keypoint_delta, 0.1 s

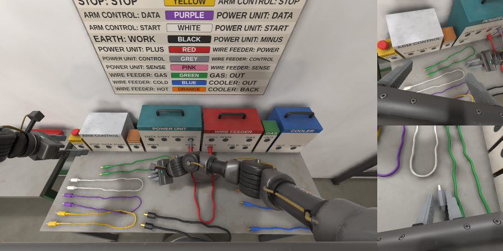R -171 797 316, -65 76 11, -18 -29 94, 24. L -416 505 314, 28 82 50, 88 0 -48, 110. Base. Head 0 51. Camera 820, 0 78 62, 100 0 0

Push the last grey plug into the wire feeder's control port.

R496500518506499470506513473 L500500500 E500500
